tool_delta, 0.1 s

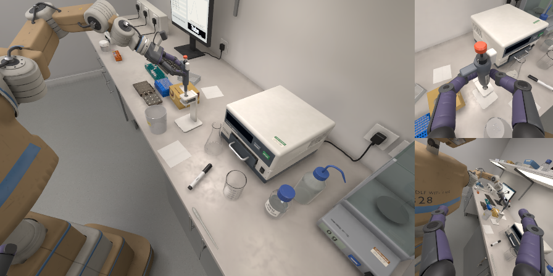R -225 236 13, -28 7 96, 86 -42 28, 126, tips 0 -74 146, 0 74 147. L -68 400 706, 83 56 4, 5 1 -100, 18, tips 0 17 145, 0 -18 146. Camera 679, 5 74 67, 100 -6 0

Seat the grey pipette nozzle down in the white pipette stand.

R500500500500500500500 L496500503500500500485t500475487i500537479
